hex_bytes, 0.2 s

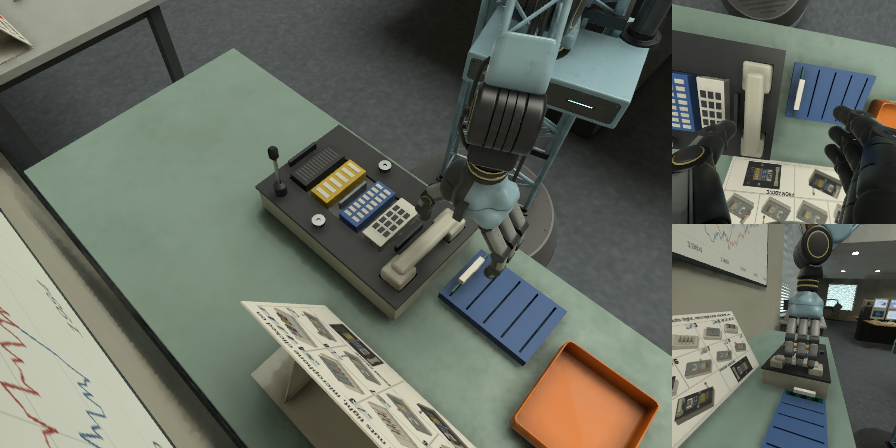R 201 719 447, 0 100 0, 78 0 -63, 127, tips 0 -77 176, 30 73 178, 0 73 178, -30 73 178. Base. Camera 899, -2 84 55, 100 3 0

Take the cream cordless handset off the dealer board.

7A266B8417FA8008D04288008278088007B58068007B58068007B5806800800800
